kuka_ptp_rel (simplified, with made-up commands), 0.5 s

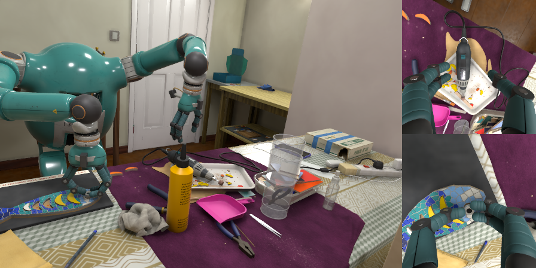R joints 107 39 -60 63 77 -95 -17, 644 -101 22, 2 0 -100, 46 89 1, 8, tips 0 -14 129, 12 9 131, -12 12 131. L joints 143 56 -116 69 -55 91 142, 590 228 145, -18 8 -98, -33 93 13, 69, tips 0 44 145, 12 -43 147, -12 -42 147. Torso joints 335. Base. Camera 1338 -272 450, -76 57 -32, 57 82 11

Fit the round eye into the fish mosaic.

R: PTP_REL {A1 -0.20, A2 0.15, A3 0.03, A4 0.54, A5 -0.03, A6 0.01, A7 0.33}
R: GRIP(0.0)
R: SET_middle({middle_x 0.0, middle_y -1.3, middle_z -1.1})
L: GRIP(69.5)
